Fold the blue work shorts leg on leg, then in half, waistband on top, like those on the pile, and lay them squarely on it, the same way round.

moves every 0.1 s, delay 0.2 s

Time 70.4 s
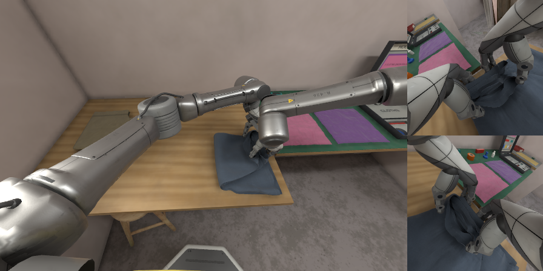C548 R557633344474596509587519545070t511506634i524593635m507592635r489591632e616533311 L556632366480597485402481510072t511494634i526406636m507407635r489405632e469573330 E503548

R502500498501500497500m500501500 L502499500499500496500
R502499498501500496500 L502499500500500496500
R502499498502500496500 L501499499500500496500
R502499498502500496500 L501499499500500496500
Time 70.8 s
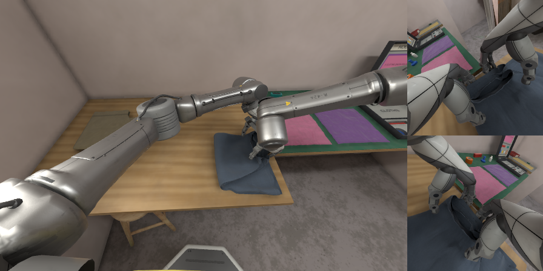C548 R558633344478597511588515545075t511505634i524596635m507596635r488596632e616534312 L557632367484597484402486511075t511495634i525403635m507403635r489403631e469574330 E503548

R502499498502500496500 L501498499500500496500
R502498498502500496500 L502498500499500496500
R502498498502500497500 L502499500499499496500
R502499498502500497500 L502499499500499496500e500501500
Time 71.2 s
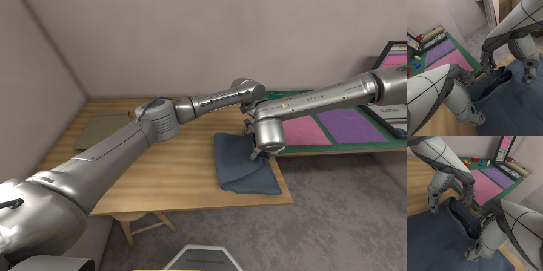C548 R560633343485598513589508546075t511505634i524596635m507596635r488596632e613533313 L559632367490598484401492511075t511495634i525404635m507403635r489403631e468576330 E503548

R502499498502500496500 L501498499500500496500
R501498498502500496500 L501498500500500496500
R502498498502500496500 L501499500500500496500
R502498498502500496500 L501498499500500496500
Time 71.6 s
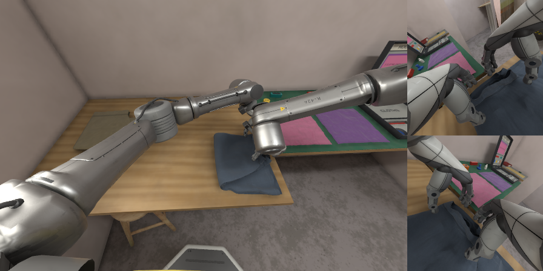C548 R561633343489598516589503546074t511505634i524596635m507596635r488596632e612534314 L560632367495598483401497510075t511495634i525404635m507403635r489403631e466576330 E503548

R502498498502500496500 L502497499499500496500
R501498498502500497500 L502497499499500496500
R502498498502500497500 L502498499500500496500
R502498498501500496500 L501498499500500496500
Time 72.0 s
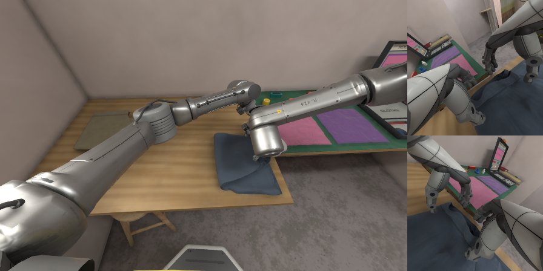C548 R563632343494598519589497546074t511505634i524596635m507596635r488596632e610534315 L561632368501598482401503510075t511495634i525404635m507403635r489403631e466578330 E503548

R502498498501500496500 L501498500500500496500
R502498498502501496500 L501498500500500496500
R502498498502500497500 L501497499500500496500
R501498498502500497500 L501497499500500496500
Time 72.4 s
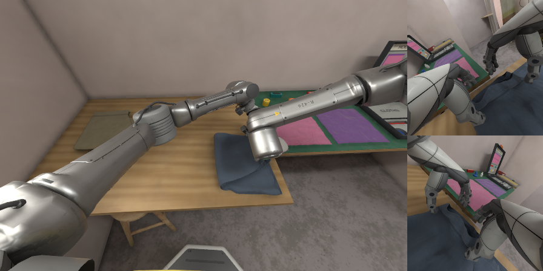C548 R564631342499598521588491546074t511505634i524596635m507596635r488596632e608534317 L563632368507598482401509510075t511495634i525404635m507403635r489403631e465580329 E503548

R501498498501500497500 L501498499499500497500
hold
hold
hold
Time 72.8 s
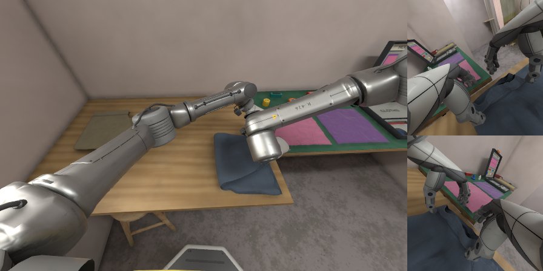C548 R565631342503597523588487545074t511505634i524596635m507596635r488596632e607534318 L564631368512598481401514510075t511495634i525404635m507403635r489403631e465581329 E503548

R498495499t501504500i500495500m500497500r500497500 L497494499501500500500t501496500i500503500m500503500r500504500
R496490499500501500500t500505500i500496500m500499500r500495500 L496490499t501495500i500505500m500505500r500505500
R494485498t501518499i500490500m500495500 L496487499t500499500i501500500m500501500
R494483497500502500500t500502500i500499500m500497500r500499500 L495485499500499499500t500490500i500505500m500502500
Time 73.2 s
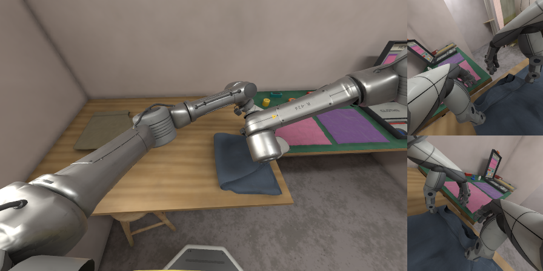C548 R565630342503597523588486545070t512507634i524593635m507595635r489595632e607533317 L564630368512598482401514510071t512493634i525405635m507405635r489406631e463580330 E503548

R493483497499502499500r500499500 L494484499501499499500t500499500i500501500
R492484497499502499500 L492485500501499500500t500495500i500503500m500503500
R489487496499503500500 L490486499501499500500t500503500i500499500m500501500
R487490494499503500500 L488488500501498500500i500500499
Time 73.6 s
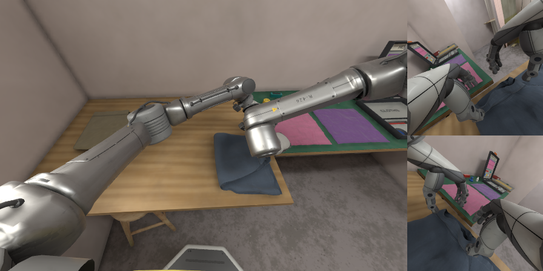C548 R563624341505597522589486543063t512512634i524591635m507592635r489592632e605529318 L562624368513598483401514509063t512487634i525409636m507408635r489408631e460578331 E503548

R484492492499504500500e483496508 L486490499i500499500e485495504
R482492491499505500500e477492509 L482491499500498501500i500500501
R479492489499505500500e472488510 L479491498500498501500i500500501
R477493487499505500500e468487510 L476492498500498500500i500501500
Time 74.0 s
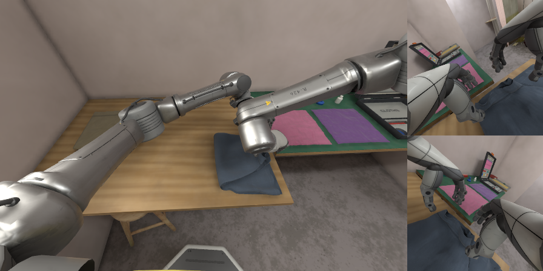C548 R557620339505598521591487538064t512511634i524591635m507592635r489591632e598527320 L557620368513598484401514507064t512489634i525408635m507409635r489408631e452577333 E503548

R476494486499505500500e466488510 L474494497500498500500
R475495486498505500500e469494509 L472495497500498500500
R475496486498506500500e470495508 L473495497501498501500
R476498487498506500500e468494506 L474497497501498501500
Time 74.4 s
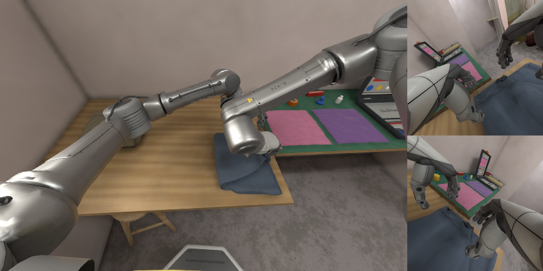C548 R548617334507598519594487532064t512511634i524591635m507592635r489591632e585522324 L547618368512598485401513504064t512489634i525409636m507409635r489408631e440577333 E503548

R477499488498505500500e471498505 L475499497500498501500
R477500490499505500500e478504506 L476500498500498500500
R478501491499505501500e479507505 L477501498501498501500
R479502491499504501500e476501503 L479502497
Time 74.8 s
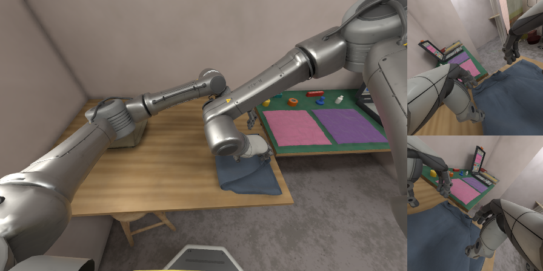C548 R539616329508598516596488524064t512511634i524591635m507592635r489591632e573521327 L537616367512598486401512501064t512489634i525409636m507409635r489408631e430578332 E503548

R480503491499504501500e474496501 L480502497501499501500
R481503492499504500500e476498501 L481502497501498500500
R483503493499504500500e483505502 L482503497
R484503494499503500500 L484504497500499501500
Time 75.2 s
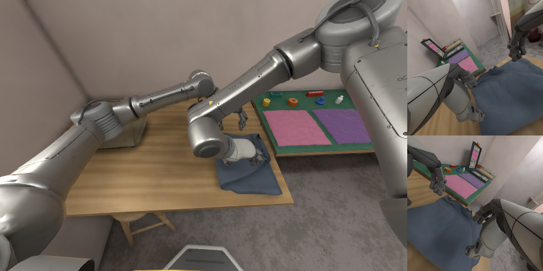C548 R530618325509599514598489517064t512511634i524591635m507592635r489591632e562521328 L528618367512599488401511499064t512489634i525409636m507409635r489408631e421579330 E503548

R486503495499503501500 L486504498500499501500
R488503495499503501500 L488503498501499501500
R490503496 L490502498
R492503496499502500500 L492502498
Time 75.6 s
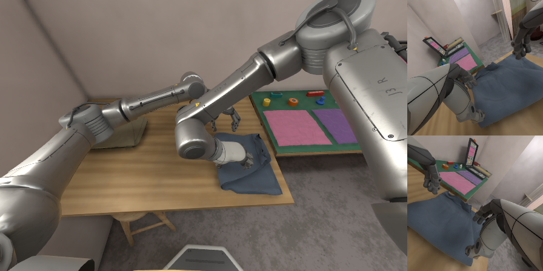C548 R524619323509599513598489513064t512511634i524591635m507592635r489591632e557523328 L522619366511599489401511497064t512489634i525409636m507409635r489408631e416579329 E503548

L496501498
R499500499
hold
hold
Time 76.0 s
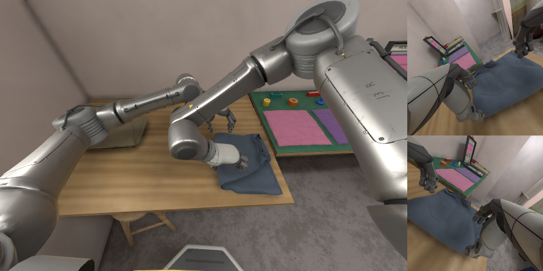C548 R521620322510599511599489510064t512511634i524591635m507592635r489591632e554525329 L518620366511599490401511497064t512489634i525409636m507409635r489408631e413580327 E503548

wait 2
R501499499
R502499499 L502499499
hold
R501500499
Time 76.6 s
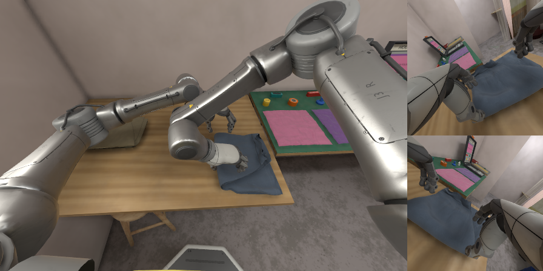C548 R520620322510599511599489510064t512511634i524591635m507592635r489591632e554525329 L518620366511599490401511497064t512489634i525409636m507409635r489408631e413580327 E503548

hold
hold
R499501499 L499502499
R498504499 L498504499
R497506499 L497506499
